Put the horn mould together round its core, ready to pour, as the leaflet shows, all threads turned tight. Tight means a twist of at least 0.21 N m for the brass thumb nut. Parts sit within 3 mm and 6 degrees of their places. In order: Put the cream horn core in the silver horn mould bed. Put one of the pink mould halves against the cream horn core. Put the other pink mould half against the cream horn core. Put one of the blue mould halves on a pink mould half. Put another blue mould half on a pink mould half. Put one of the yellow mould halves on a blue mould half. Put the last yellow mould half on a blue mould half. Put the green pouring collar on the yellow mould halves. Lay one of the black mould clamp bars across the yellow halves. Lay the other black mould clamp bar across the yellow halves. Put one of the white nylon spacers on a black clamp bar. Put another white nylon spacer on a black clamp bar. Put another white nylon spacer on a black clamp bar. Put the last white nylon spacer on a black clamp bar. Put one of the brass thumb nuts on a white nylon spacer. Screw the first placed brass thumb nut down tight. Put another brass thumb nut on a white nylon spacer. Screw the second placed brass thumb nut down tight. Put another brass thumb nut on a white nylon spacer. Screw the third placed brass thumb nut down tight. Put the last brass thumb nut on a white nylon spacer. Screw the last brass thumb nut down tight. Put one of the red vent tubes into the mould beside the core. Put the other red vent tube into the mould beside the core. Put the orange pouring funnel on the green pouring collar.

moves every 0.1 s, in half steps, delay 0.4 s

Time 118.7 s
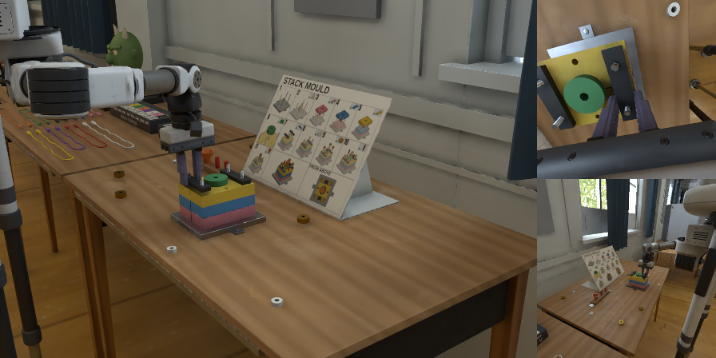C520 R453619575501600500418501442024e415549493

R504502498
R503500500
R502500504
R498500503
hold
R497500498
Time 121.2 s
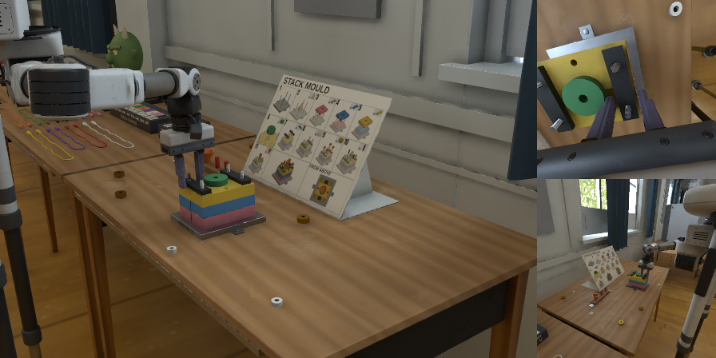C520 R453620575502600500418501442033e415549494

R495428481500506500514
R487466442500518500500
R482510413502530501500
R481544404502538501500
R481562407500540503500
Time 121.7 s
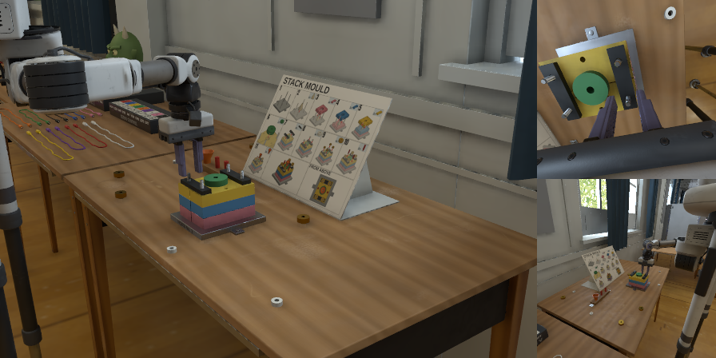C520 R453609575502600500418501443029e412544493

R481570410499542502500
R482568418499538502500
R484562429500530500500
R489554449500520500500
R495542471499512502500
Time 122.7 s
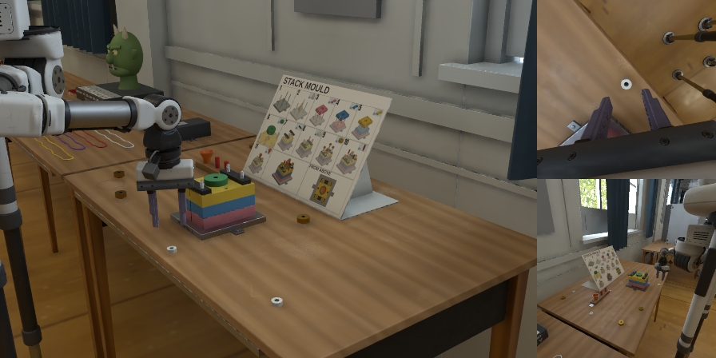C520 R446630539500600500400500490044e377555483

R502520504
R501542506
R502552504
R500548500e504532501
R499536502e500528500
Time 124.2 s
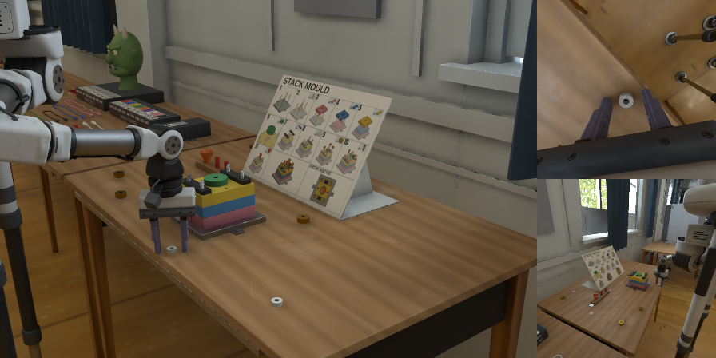C520 R446643540500600499400500491044e378563483

hold
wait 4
R500488500
R502472501
R504442508500494500500e500476497
R509418515500488500500
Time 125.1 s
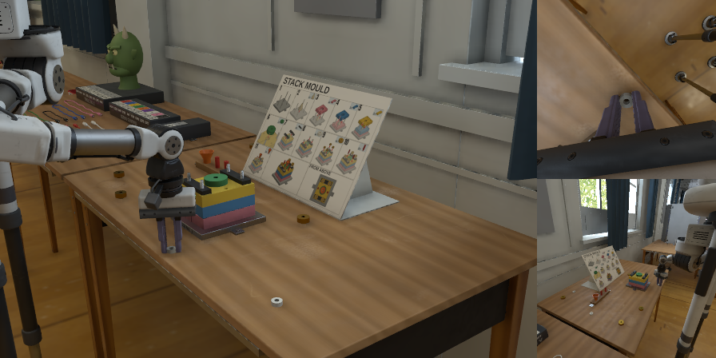C520 R446643540500600500400500491018e378563483

R520406530500484500500
R529406548502480501500
R540418563502478501500
R545430570502480501500
R545444570502482501500
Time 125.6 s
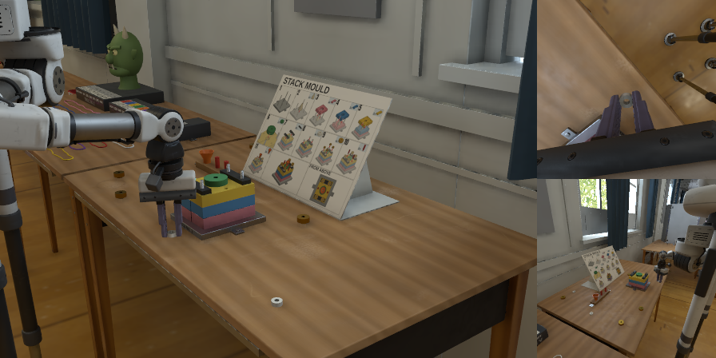C520 R447630542500600499401500485018e381555484

R539460561500486500500
R529482545500492500500
R518498529501496498500
R509504515
hold
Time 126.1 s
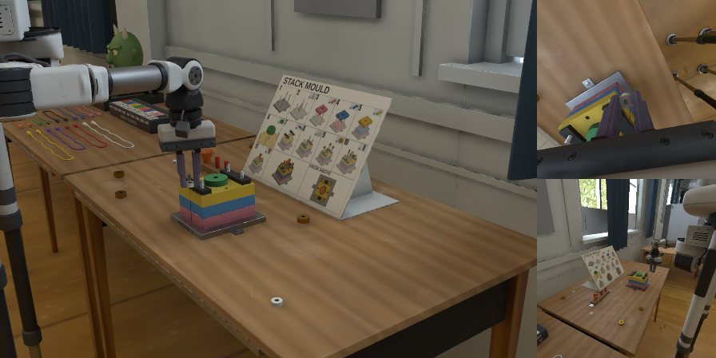C520 R458611558499600500405499468018e402546489

hold
hold
R498506506
R496512512497500500500
R497514510
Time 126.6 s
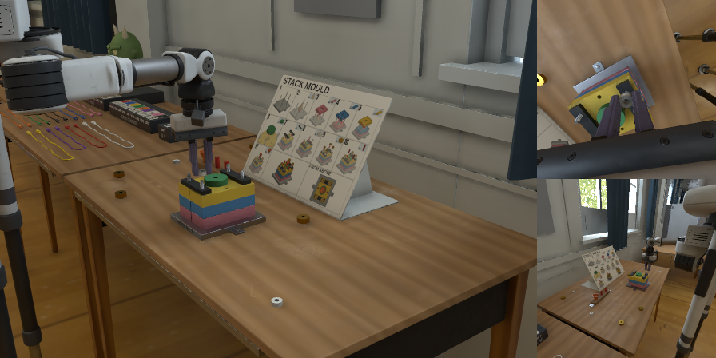C520 R461610563500600500406500465018e407546490

R498512506
R498510503
R499508502
R502508501
R502510501
R500516500
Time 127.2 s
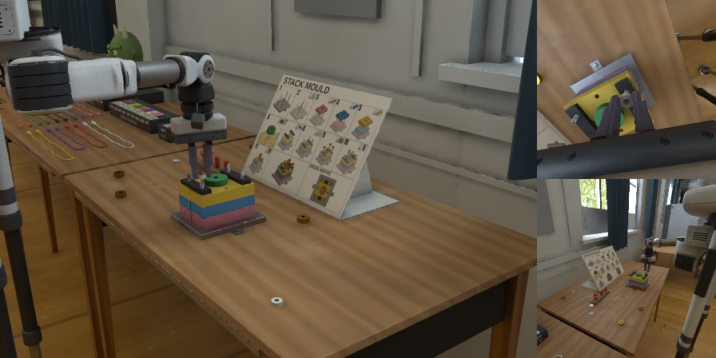C520 R460612565500600499406500465018e409547491

R498522499
R500520500
R500512500
hold
hold
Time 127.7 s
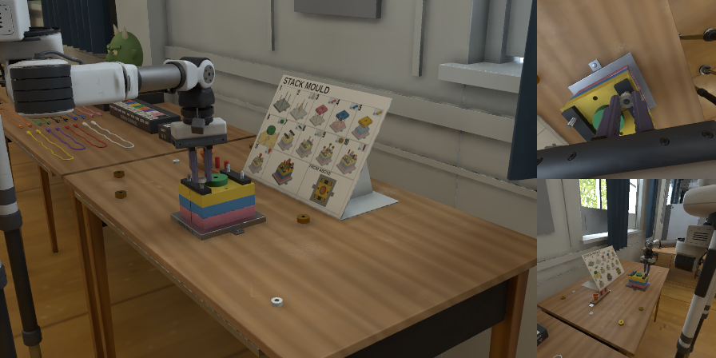C520 R460616565500600499406500465018e410548491

hold
R500500500498500499510
R500500500498500499509
hold
hold
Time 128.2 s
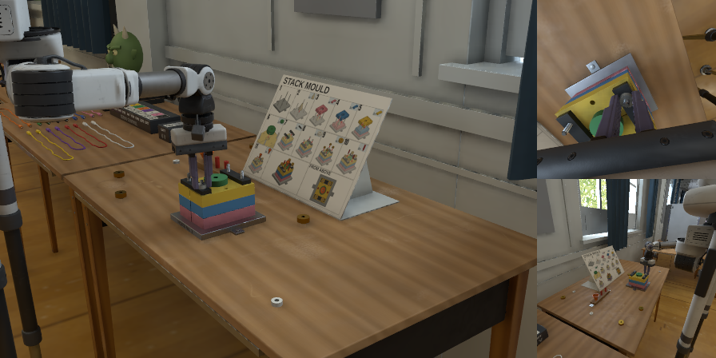C520 R460618565500600499406500465018e410549491

hold
hold
R500494500
R500482500502500501500
R501460498
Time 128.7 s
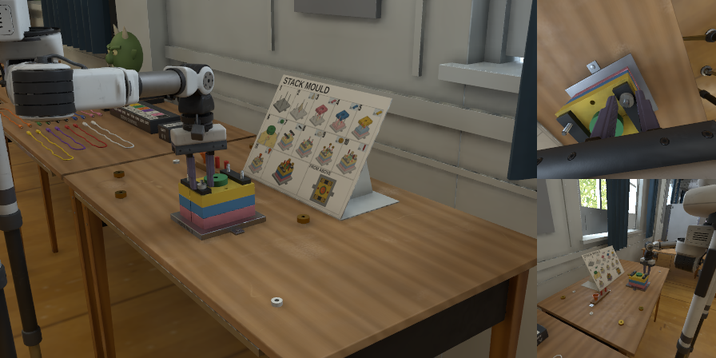C520 R460618565500600499406500465027e410549491

R503438492
R515448471500508500500
R530484438500518500500
R543516412500524500517e462520483
R545526403500530500500
R545526403500534500500
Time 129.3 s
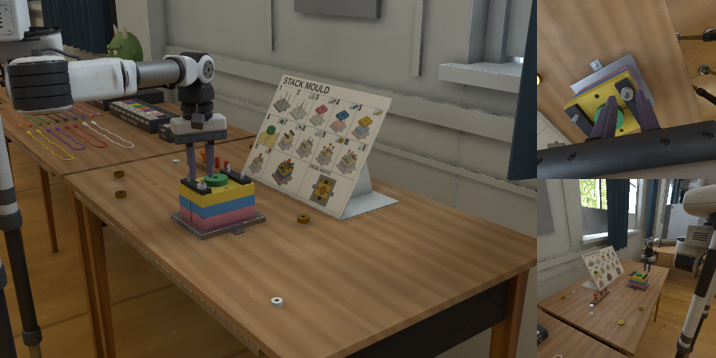C520 R461608564500600499406500466027e407544491

R546524404500538500500
R546524404498540499500
R546526404498542499500
R545524406498544499500
R545524406498544499500
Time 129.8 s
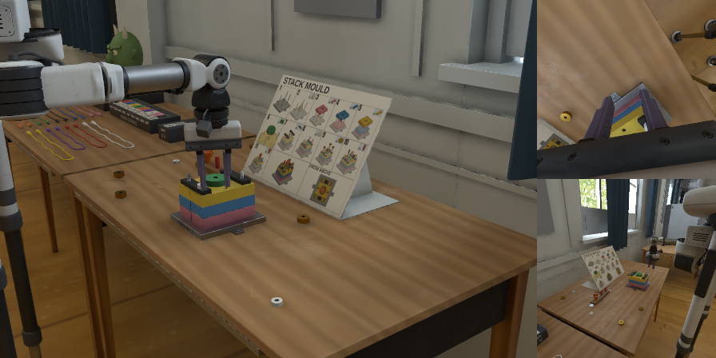C520 R472612541499600500400499491044e399549487

R546524404500542497500
R546526404501540498500
R545528406500538500500
R545528409498536499500
R542528416498530499500
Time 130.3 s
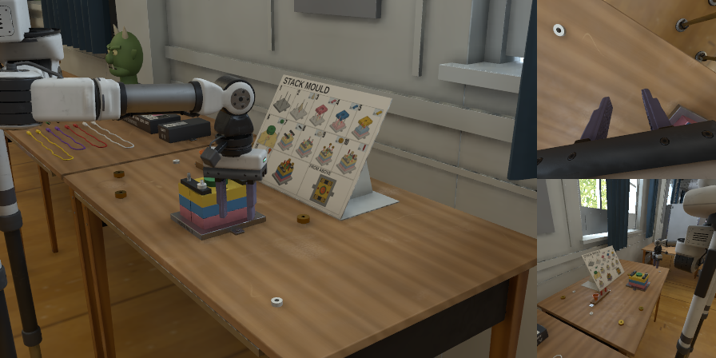C520 R485619516499600499405500530044e400552487

R536528427498522499500
R528526444498516499500
R520524465500510500500
R511518483
R505508494498502499500
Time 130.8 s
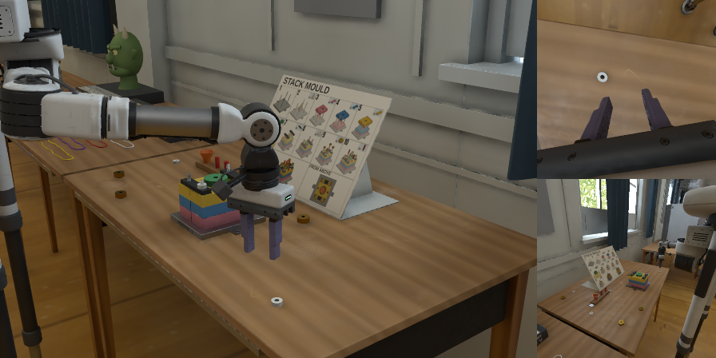C520 R496626492499600500419499559044e408557489

hold
hold
hold
R502522501
R503542502
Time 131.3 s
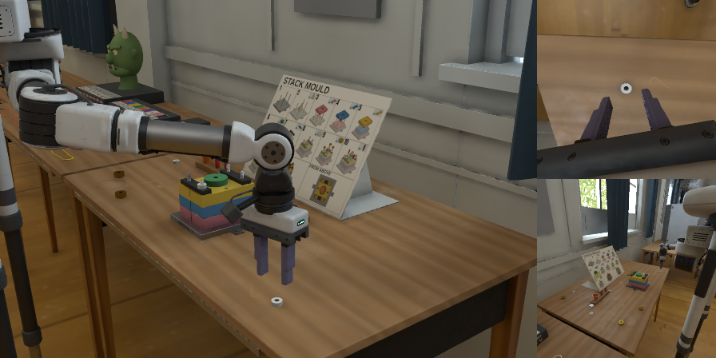C520 R500631486500600500423500564044e411560491

R502554504
R500552503
R500538500
R502522501
hold
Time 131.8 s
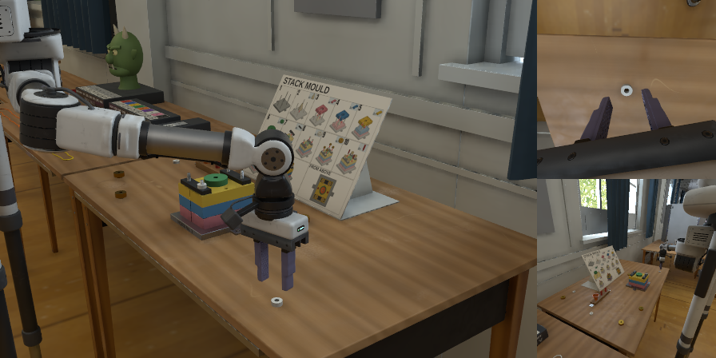C520 R500635486500600499423500564044e411562491

R500502500
R500500500500500500460
R500500500500500500460
R500500500500500500460
hold
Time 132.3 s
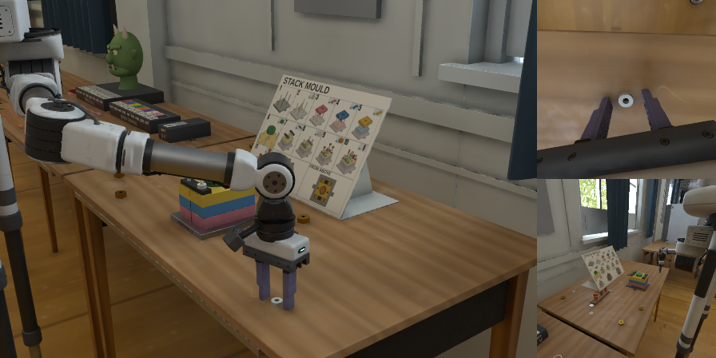C520 R501643486500600500423500564044e412566492

R500500500500500500466
hold
hold
hold
hold
hold
